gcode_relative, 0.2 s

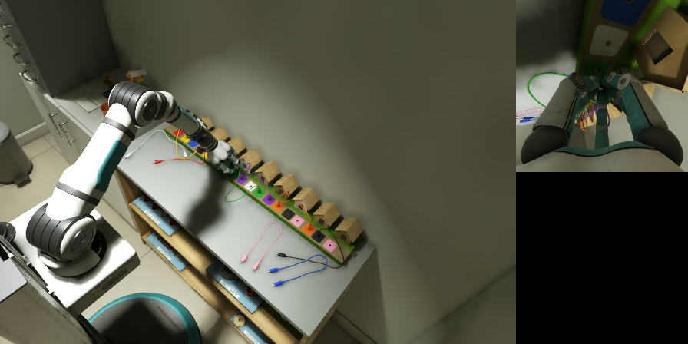R 717 73 69, 38 -38 -84, 69 -49 54, 11, tips 0 -13 147, 13 -4 147, 8 11 147, -8 11 146, -13 -4 147. Base. Camera 17 -603 1203, 51 39 -77, 66 -75 6

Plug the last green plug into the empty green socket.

G91 G1 X0.5 Y-3.1 Z-2.4 A-1.0 B-0.5 C0.1 S0.0
M100 (middle) -1.1 1.0 -0.1
